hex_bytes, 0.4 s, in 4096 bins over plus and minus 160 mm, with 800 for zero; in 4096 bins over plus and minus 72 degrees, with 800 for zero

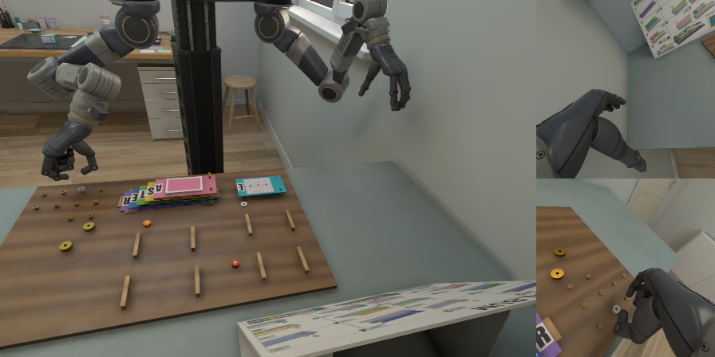R -434 451 531, 8 99 -11, -81 0 -59, 13, tips 17 27 106, 17 67 108, 6 43 74, -10 40 66, -21 39 60. L 331 278 746, 3 100 -3, -56 4 83, 96, tips 15 12 123, 21 -106 124, 4 -106 125, -13 -107 122, -28 -104 102. Base. Camera 1311, 5 62 79, 100 -8 0

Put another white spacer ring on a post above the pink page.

7C88218B67FB807815DBC800800800800800800800800800800800800800800800800800800800800800000800800800800800800800800800800800800800800800800800800
